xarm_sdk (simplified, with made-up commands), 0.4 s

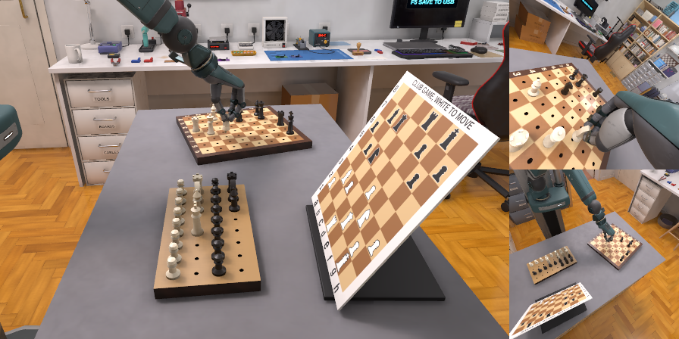R 598 299 928, 0 0 -100, 89 46 0, 0, tips 15 37 124, 24 55 127, 6 50 124. Camera 675 -660 1274, -1 89 -46, 100 1 0
arm.set_servo_cartesian([597.6, 299.4, 928.0, -180.0, 0.0, 117.7])
arm.set_gripper_position(2)
arm.move_thumb(14.9, 37.3, 123.8)
arm.move_index(23.5, 54.9, 126.5)
arm.move_middle(5.8, 50.2, 123.8)

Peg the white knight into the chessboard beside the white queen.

arm.set_servo_cartesian([596.8, 299.7, 922.9, -179.9, 0.0, 117.6])
arm.set_gripper_position(0)
arm.move_thumb(18.9, 45.8, 121.5)
arm.move_index(21.5, 42.2, 121.6)
arm.move_middle(5.9, 52.0, 124.1)
